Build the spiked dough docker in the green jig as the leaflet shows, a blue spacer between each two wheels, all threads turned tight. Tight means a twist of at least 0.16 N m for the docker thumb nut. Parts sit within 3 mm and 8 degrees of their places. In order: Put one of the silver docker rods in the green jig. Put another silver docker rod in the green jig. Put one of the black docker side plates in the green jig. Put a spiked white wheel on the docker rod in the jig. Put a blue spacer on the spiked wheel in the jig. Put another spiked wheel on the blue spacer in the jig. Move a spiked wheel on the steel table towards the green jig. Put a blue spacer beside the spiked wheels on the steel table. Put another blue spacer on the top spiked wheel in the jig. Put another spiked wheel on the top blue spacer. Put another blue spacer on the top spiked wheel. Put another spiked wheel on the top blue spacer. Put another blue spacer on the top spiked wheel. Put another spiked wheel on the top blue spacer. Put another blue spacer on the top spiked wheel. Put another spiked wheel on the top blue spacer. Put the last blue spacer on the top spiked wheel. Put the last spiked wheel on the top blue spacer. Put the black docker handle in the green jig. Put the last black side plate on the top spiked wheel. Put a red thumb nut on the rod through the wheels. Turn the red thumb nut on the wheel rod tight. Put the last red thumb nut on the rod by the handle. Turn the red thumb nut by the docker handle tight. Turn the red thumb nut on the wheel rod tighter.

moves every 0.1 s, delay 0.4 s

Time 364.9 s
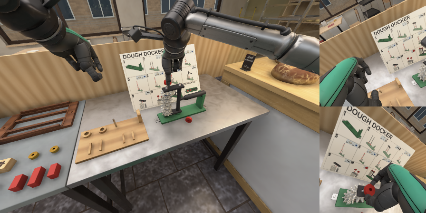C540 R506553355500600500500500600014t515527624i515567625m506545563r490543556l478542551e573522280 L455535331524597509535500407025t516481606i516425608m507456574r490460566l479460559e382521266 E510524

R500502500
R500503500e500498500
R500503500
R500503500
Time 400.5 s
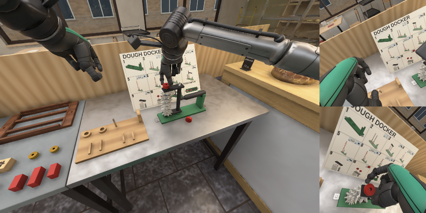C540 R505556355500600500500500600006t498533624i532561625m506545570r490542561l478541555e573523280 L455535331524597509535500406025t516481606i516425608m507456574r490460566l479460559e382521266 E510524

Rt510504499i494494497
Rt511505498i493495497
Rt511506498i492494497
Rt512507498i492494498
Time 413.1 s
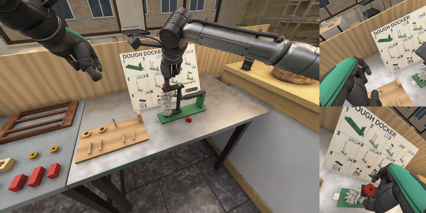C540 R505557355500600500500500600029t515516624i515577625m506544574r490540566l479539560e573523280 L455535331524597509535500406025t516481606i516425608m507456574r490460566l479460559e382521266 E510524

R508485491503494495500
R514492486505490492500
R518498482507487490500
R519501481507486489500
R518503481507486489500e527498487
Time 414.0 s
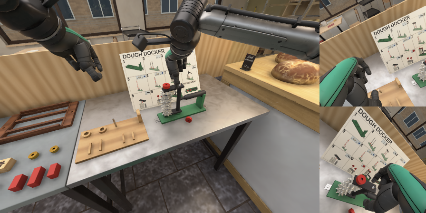C540 R513550347515598513479491597029t515516624i515577625m506544574r490540566l478539560e585520274 L455535331524597509535500406025t516481606i516425608m507456574r490460566l479460559e382521266 E510524

R505519493506487489500
R504523494507486489500
R505526494507486489500
R504527494507486489500
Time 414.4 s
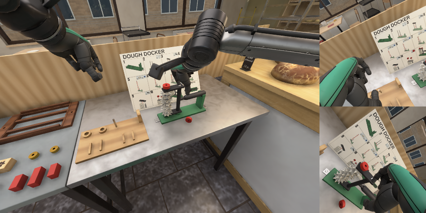C540 R519555342527592528457486589029t515516624i515577625m506544574r490540566l478539560e594522270 L455535331524597509535500406025t516481606i516425608m507456574r490460566l479460559e382521266 E510524

R504528494507486489500e510508493
R504528494507486489500e510508493
R504527494508486489500e509509493
R505528495507486489500
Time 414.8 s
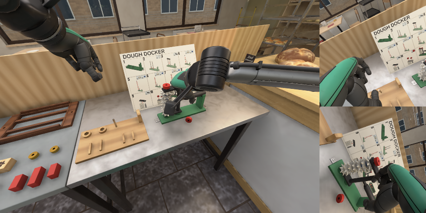C540 R522565340535583543438486577029t515516624i515577625m506544574r490540566l478539560e599526267 L455535331524597509535500406025t516481606i516425608m507456574r490460566l479460559e382521266 E510524

R505527495507486489500
R505527494507486489500
R505526495507487490500
R505523499505490493500
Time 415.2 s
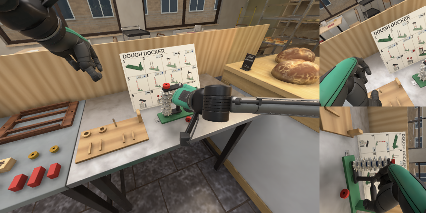C540 R523576338537572559422490561029t515516624i515577625m506544574r490540566l478539560e603530264 L455535331524597509535500406025t516481606i516425608m507456574r490460566l479460559e382521266 E510524

R505521503503494495500
R506520508e499508501
R504517509e498506502
R502509506e499504501
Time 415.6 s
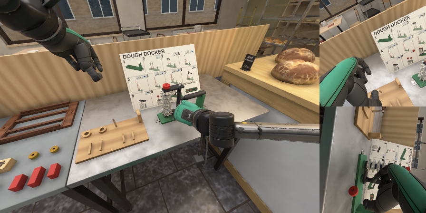C540 R525587337535560572411498545029t515516624i515577625m506544574r490540566l478539560e606535261 L455535331524597509535500406025t516481606i516425608m507456574r490460566l479460559e382521266 E510524

Re500501500
hold
hold
hold
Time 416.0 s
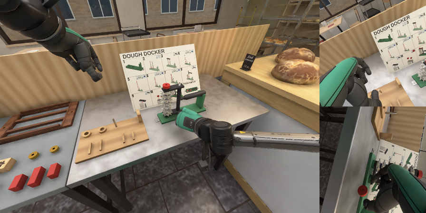C540 R527595340534557574409500541029t515516624i515577625m506544574r490540566l478539560e606538261 L455535331524597509535500407025t516481606i516425608m507456574r490460566l479460559e382521266 E510524

R503505506500499500500
R506511512
R506512513500499500500
R505509511
R503504506
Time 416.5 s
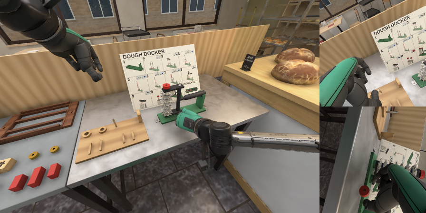C540 R527595340534557575409500541029t515516624i515577625m506544574r490540566l478539560e606538261 L455535331524597509535500406025t516481606i516425608m507456574r490460566l479460559e382521266 E510524

hold
hold
Rt500503500i500497500
R500500500t500509500i500492500
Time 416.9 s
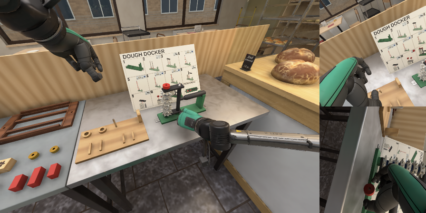C540 R530600345533557575409500540029t515516624i515577625m506544574r490540566l478539560e605540262 L455535331524597509535500407025t516481606i516425608m507456574r490460566l479460559e382521266 E510524

Rt500512500i500488500
Rt500501500i500498500
Rt501505499i501494499m500500499r500500498l501500498
Rt501509498i502491498m500500497r500500497
Ri501491498r500500497l501501497
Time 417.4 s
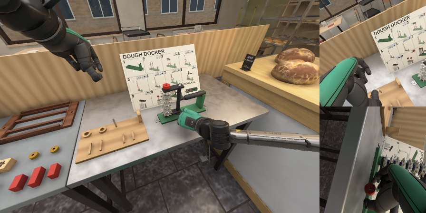C540 R530600346533557575408500540021t515522624i515572625m506544574r490540566l478539560e605540262 L455535331524597509535500406025t516481606i516425608m507456574r490460566l479460559e382521266 E510524

Rm500500497r500500497
Rm500500497r500500497l501500497
Rm500500497r500500497l500500498
Rm500500497r500500497l500500498
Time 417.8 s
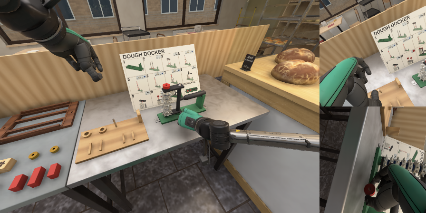C540 R530600346533557575408500540014t515526624i516566625m506544572r490540564l479539558e605540262 L455535331524597509535500406025t516481606i516425608m507456574r490460566l479460559e382521266 E510524

Rm500500497r500500497l500500498
hold
R500499499m500500497r500501498l500501498
R500492498500500501500
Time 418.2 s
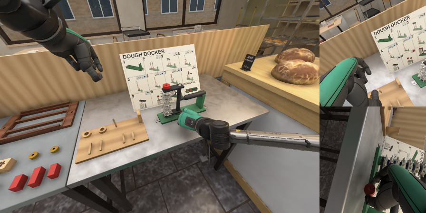C540 R530600346533557575408500540014t515526624i515566625m507544568r490540561l479539555e605540262 L455535331524597509535500406025t516481606i516425608m507456574r490460566l479460559e382521266 E510524

R501486497499501502500
R501487498495503505500m500501498r499501499l500501499
R501492499490505509500
R502494501488506512500e502488499
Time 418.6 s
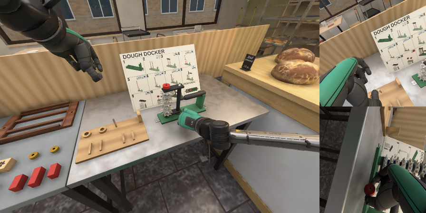C540 R530599345533557575408500540014t515527624i515566625m507544565r491541558l479540552e605540261 L455535331524597509535500406025t516481606i516425608m507456574r490460566l479460559e382521266 E510524

R503495501487506513500r500501499e501488499
R503496501487506513500e502490498
R503495501487507513500
R504496501487507513500
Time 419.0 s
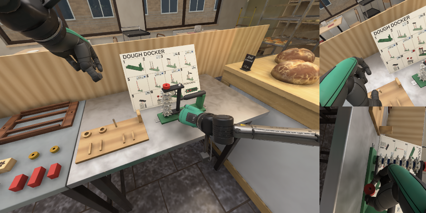C540 R530595345531567567411496545014t515527624i515566625m507545563r490541557l478541551e606536261 L455535331524597509535500406025t516481606i516425608m507456574r490460566l479460559e382521266 E510524

R504496502487507513500
R504497501487506513500
R504497501487506513500
R505497501487507513500
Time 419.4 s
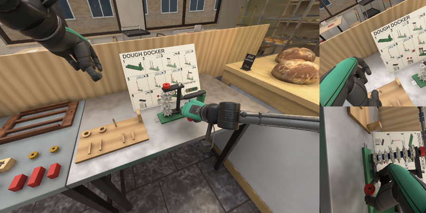C540 R531594344522584550417488555014t515527624i515566625m507545562r490542556l478541551e607532260 L455535331524597509535500406025t516481606i516425608m507456574r490460566l479460559e382521266 E510524

R505498502487507513500
R504500502487507513500
R504501502487507513500e500502500
R504502502487506514500e500504500
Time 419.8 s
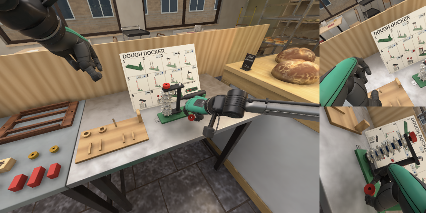C540 R532593344508594532425485565014t515527624i515566625m507545562r490542556l478541551e608530259 L455535331524597509535500406025t516481606i516425608m507456574r490460566l479460559e382521266 E510524

R504502502487506514500
R504504502487507513500
R505505502487507513500
R504505503487506513500
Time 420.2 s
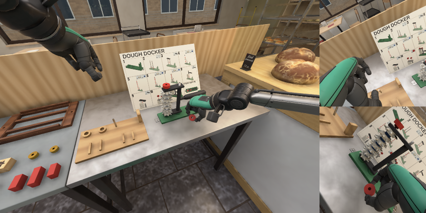C540 R534594344492599513436485575014t515527624i515566625m507545562r490542556l478541551e608531259 L455535331524597509535500406025t516481606i516425608m507456574r490460566l479460559e382521266 E510524

R504506503487506513500
R504506503487506513500
R504506503487507513500
R504506502488506511500
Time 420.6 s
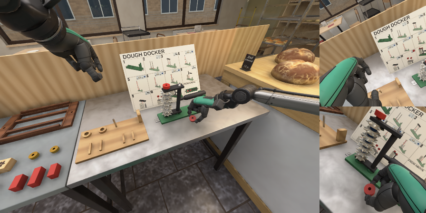C540 R535596344473596496446488583014t515527624i515566625m507545562r490542556l478541551e608537259 L455535331524597509535500406025t516481606i516425608m507456574r490460566l479460559e382521266 E510524

R503505501490505510500
R502504501493504507500
R501502501496502504500
hold
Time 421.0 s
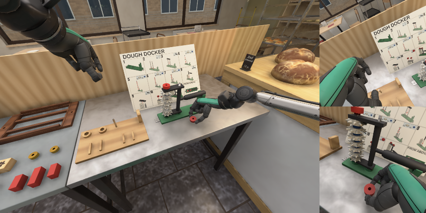C540 R536598345454587482456495590014t515527624i515566625m507545562r490542556l478541551e607543260 L455535331524597509535500407025t516481606i516425608m507456574r490460566l479460559e382521266 E510524

hold
hold
hold
R500501500
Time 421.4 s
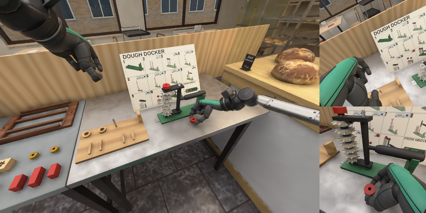C540 R536599346446581476460500592014t515527624i515566625m507545562r490542556l478541551e606546260 L455535331524597509535500406025t516481606i516425608m507456574r490460566l479460559e382521266 E510524

R500503500
R500504500
R500504500
R500503499
hold
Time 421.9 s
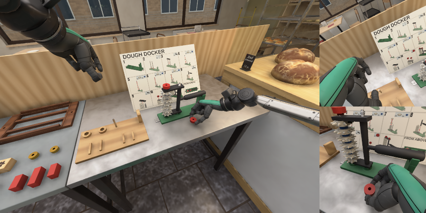C540 R536600346446581476460500592014t515527624i515566625m507545562r490542556l478541551e606546260 L455535331524597509535500406025t516481606i516425608m507456574r490460566l479460559e382521266 E510524

hold
hold
Rt500504499i501497499
Rt501500500i500499500
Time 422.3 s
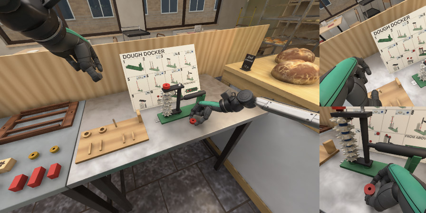C540 R536602345446581476460500592014t515527624i515566625m507545562r490542556l478541551e606547260 L455535331524597509535500406025t516481606i516425608m507456574r490460566l479460559e382521266 E510524

Rt500499500i500501500
Rt500498500i500501500
Rt500498500i500502500
Rt500497500i500503500
Rt500493500i500508500m500499504r500500503l500499502
Rt500493500m500498507r500499504l500498505
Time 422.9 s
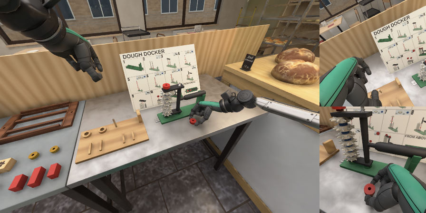C540 R536602345446581476460500592016t516525624i515568625m507545562r490542556l478541551e606547260 L455535331524597509535500406025t516481606i516425608m507456574r490460566l479460559e382521266 E510524

Ri500505500m500499508r500497505
Rm500500506r500499505
Rm500500505r500500504l501500502
Rr500501503
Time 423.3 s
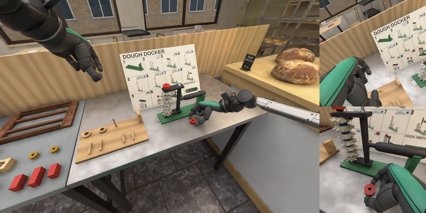C540 R536601345446581476460500592024t515520624i515574625m507544565r490542558l478541552e606547260 L455535331524597509535500406025t516481606i516425608m507456574r490460566l479460559e382521266 E510524

R500499500500501499500r500500502l500500502
R499499500501502496500r500500502l500500502
R499498499503502492500i500501500e502483501
R498498498504503488500
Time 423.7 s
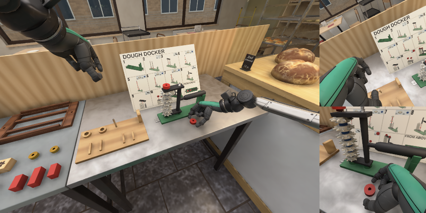C540 R536601345446581476460500592028t515517624i515576625m507543573r490540564l478539557e606547260 L455535331524597509535500406025t516481606i516425608m507456574r490460566l479460559e382521266 E510524

R497497498505504485500
R496497498505504484500
R497497498505504484500
R497498498505504484500
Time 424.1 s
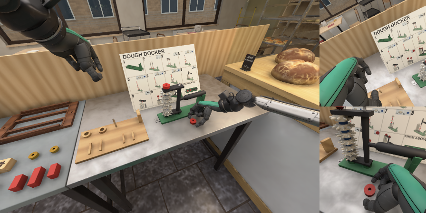C540 R536601345452585480462501593029t515517624i515577625m507543574r490541566l478539559e606541260 L455535331524597509535500406025t516481606i516425608m507456574r490460566l479460559e382521266 E510524

R497498498506505484500
R497498498506505484500
R497497499505504485500e487480508
R498498500504503488500
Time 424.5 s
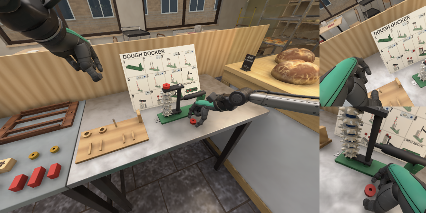C540 R536601345472595489468502595029t515517624i515577625m507543574r490541566l478539559e604529262 L455535331524597509535500407025t516481606i516425608m507456574r490460566l479460559e382521266 E510524

R499499500502502491500
R499499499501502494500
R499499499501501497500
hold
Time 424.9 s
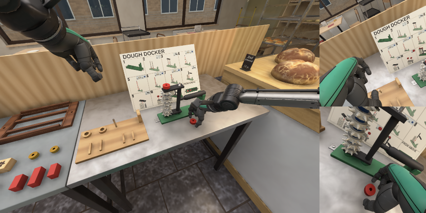C540 R535600345493600498475500597029t515517624i515577625m507543574r490541566l478539559e600521265 L455535331524597509535500406025t516481606i516425608m507456574r490460566l479460559e382521266 E510524

hold
R501501500t500503500i500498500
R501502500t500508500i500493500
R501502500t500512500i500489500
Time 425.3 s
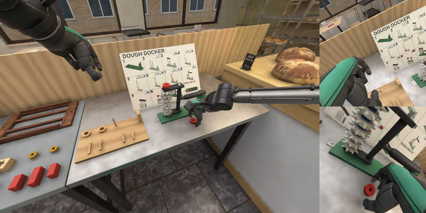C540 R535599345500600500477500597029t515517624i515577625m507543574r490541566l478539559e598520266 L455535331524597509535500406025t516481606i516425608m507456574r490460566l479460559e382521266 E510524

Ri500489500
Rt500502500i500498500
Rt500506498i501494498m500500497r500500497l501500498
Rt500507498
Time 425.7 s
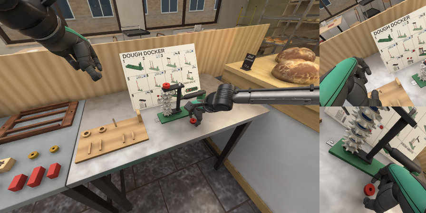C540 R535600345500600500477500597018t516524624i515571625m507543574r490541566l478539559e598520266 L455535331524597509535500406025t516481606i516425608m507456574r490460566l479460559e382521266 E510524

Rt500508498i501493498m500500497r500500497l501500497
Rm500500497r500500497
Rm500500497r500500497l500500498
R500498500t501507499m500500497r500500497l500500498
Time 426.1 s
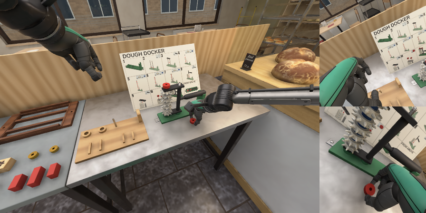C540 R535600345500600500477500597014t515527624i516567625m507543572r490541564l479539558e598520266 L455535331524597509535500406025t516481606i516425608m507456574r490460566l479460559e382521266 E510524

R500489500m500500497r500500497l500501498
R499478501
R498466502m500500497r500501497l500501498e501484494
R497458503e499480494
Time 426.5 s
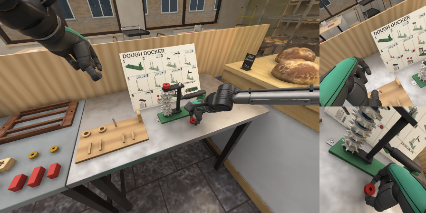C540 R535600345500600500477500597013t515527624i516567625m507543568r490540560l479539555e598520266 L455535331524597509535500407025t516481606i516425608m507456574r490460566l479460559e382521266 E510524

R496450504e498481494
R496447505499499500500m500501498r499501499l500501499e496481495
R496444505
R495444505500499500500
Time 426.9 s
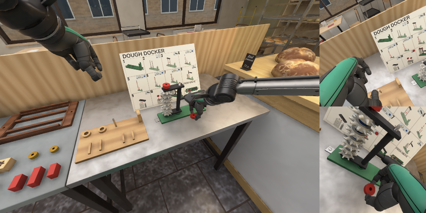C540 R535587346500600500477500597013t515527624i516567625m507543565r490541557l479541552e598515264 L455535331524597509535500406025t516481606i516425608m507456574r490460566l479460559e382521266 E510524

R494443507
R492447509500499500500e485482502
R483461519e474487512
R475478528
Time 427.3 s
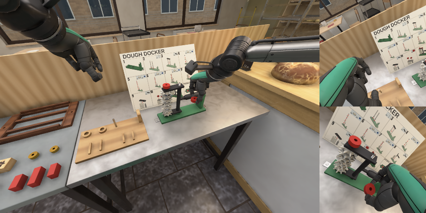C540 R533564348500600500476500597014t515527624i516567625m507544563r490542556l478542551e597507262 L455535331524597509535500407025t516481606i516425608m507456574r490460566l479460559e382521266 E510524

R477498526
R486507518
R494508508
R499502501501500500500
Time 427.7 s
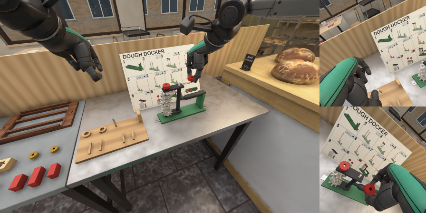C540 R526548356500600499475500597014t515527624i516567625m507544563r490542556l478542551e587503267 L455535331524597509535500407025t516481606i516425608m507456574r490460566l479460559e382521266 E510524

hold
hold
hold
R499502500
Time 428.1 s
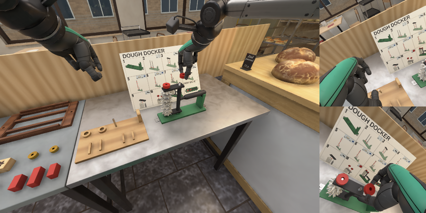C540 R522550360500600499475500597014t515527624i516567625m507544563r490542556l478542551e582505270 L455535331524597509535500406025t516481606i516425608m507456574r490460566l479460559e382521266 E510524

R497503500
R496504499
R496504499
R496504499
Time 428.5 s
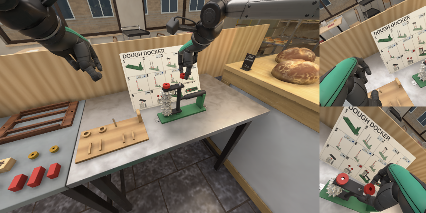C540 R522550360500600500475500597014t515527624i516567625m507544563r490542556l478542551e582505270 L455535331524597509535500406025t516481606i516425608m507456574r490460566l479460559e382521266 E510524

R496504499
R496504499
R496504499
R497502499
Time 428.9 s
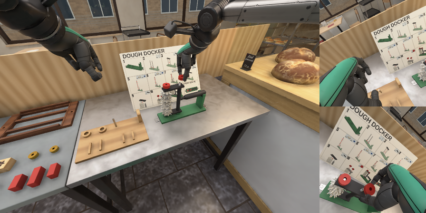C540 R521552360500600500475500597014t515527624i516567625m507544563r490542556l478542551e581505271 L455535331524597509535500407025t516481606i516425608m507456574r490460566l479460559e382521266 E510524

hold
R500500500
R500502500
R500503500
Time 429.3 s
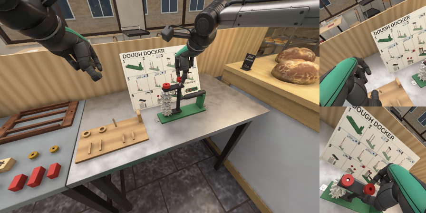C540 R519554360500600500475500597014t515527624i516567625m507544563r490542556l478542551e581505271 L455535331524597509535500407025t516481606i516425608m507456574r490460566l479460559e382521266 E510524

R500504500
R500503500
R500503499
R500504499
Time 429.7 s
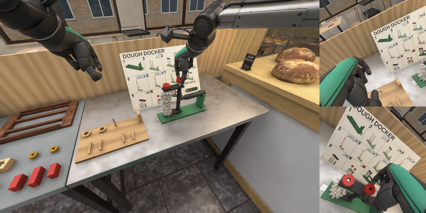C540 R519554360500600500475500597014t515527624i516567625m507544563r490542556l478542551e581506272 L455535331524597509535500406025t516481606i516425608m507456574r490460566l479460559e382521266 E510524

R500504499
Rt502507498i500494499m500501500r500501499
R500500500
hold
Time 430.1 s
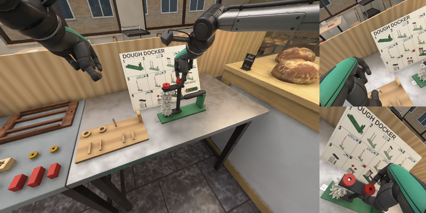C540 R519556360500600500475500597014t515527624i516567625m507544563r490542556l478542551e581506272 L455535331524597509535500406025t516481606i516425608m507456574r490460566l479460559e382521266 E510524

hold
hold
hold
hold
Rt500507498i501493498m500500501r500500501
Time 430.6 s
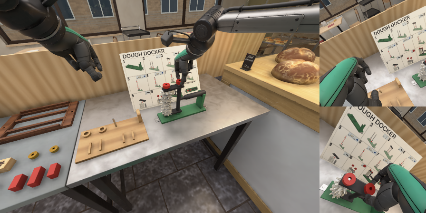C540 R519556360500600500475500597014t516528624i515568625m507545563r490543556l478542551e581507272 L455535331524597509535500406025t516481606i516425608m507456574r490460566l479460559e382521266 E510524

Rt500498500i500502500m500500502l500500501
Rt500495500i500505500m500500503r500499502l500499502
Rt496496500i505504500r500499502l500499502
Rt488500500i511500500m500500502r500499502l501499502
Rt484505500i515495500r500500502l501500502
Rt485508500i513493500m500499502
Rt494509500i506492500r500500501
Rt503510500i499491499r500500501l500500501
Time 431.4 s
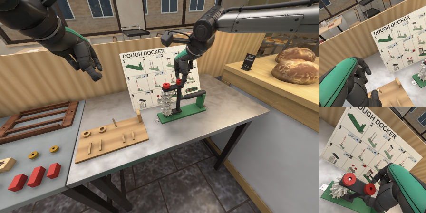C540 R519556360500600500475500597020t513524624i518572625m507545566r490542558l478541553e581507272 L455535331524597509535500407025t516481606i516425608m507456574r490460566l479460559e382521266 E510524

Rt508511499i494489498m500500501
Rt509506500r500500501
R500499499i495494498
Rt509505499i495494498
